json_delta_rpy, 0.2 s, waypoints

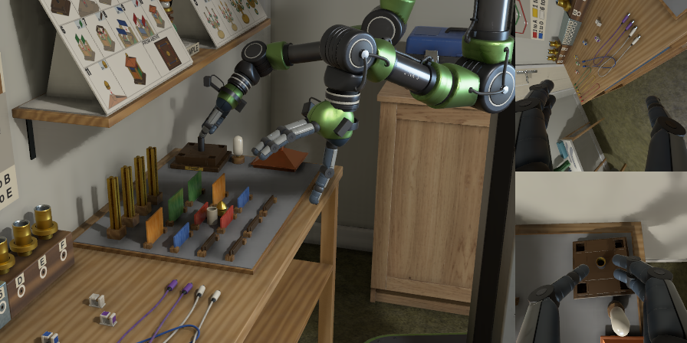R 632 -336 107, 54 -17 -82, -27 -96 2, 34, tips 0 -26 145, 12 24 147, -12 25 147. L 461 419 279, 64 29 -71, -65 -29 -71, 126, tips 0 75 145, 12 -74 147, -12 -74 147. Base. Camera 553 1686 790, -3 -93 -37, -100 3 0

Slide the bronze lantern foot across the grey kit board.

{"right": {"position": {"x": 8.3, "y": -1.4, "z": -6.8}, "rotation": {"roll": 1.2, "pitch": -1.4, "yaw": -3.7}, "thumb": {"thumb_x": 0.0, "thumb_y": -0.1, "thumb_z": 0.0}, "index": {"index_x": 0.0, "index_y": 0.2, "index_z": 0.0}, "middle": {"middle_x": 0.0, "middle_y": 0.1, "middle_z": 0.0}}, "left": {"position": {"x": 0.1, "y": -0.1, "z": 0.0}}, "base": {"forward": 0.1, "left": 0.1, "turn_left": 0.0}}
